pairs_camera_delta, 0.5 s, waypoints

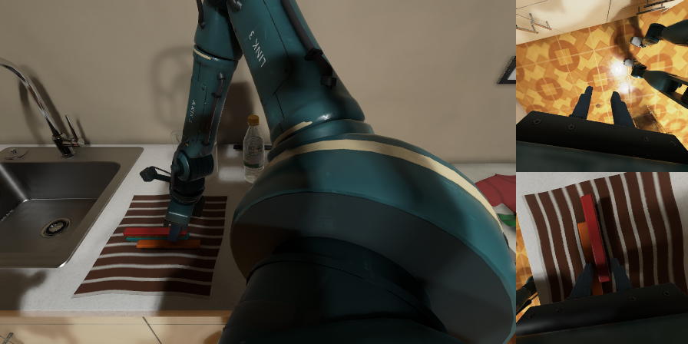R -196 136 585, -36 73 58, 0 -62 78, 34. L -381 306 208, 0 79 61, 91 25 -33, 34. Base. Head -65 38. Camera 1421, 0 -79 -61

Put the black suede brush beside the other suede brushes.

R: position x=+16 y=-32 z=-23 rotation rx=+0.1 ry=+0.0 rz=+0.1 | L: position x=+0 y=+0 z=+0 | base forward=+0 left=+0 turn_left=+0.0 | head pan=+0.1 tilt=+0.0
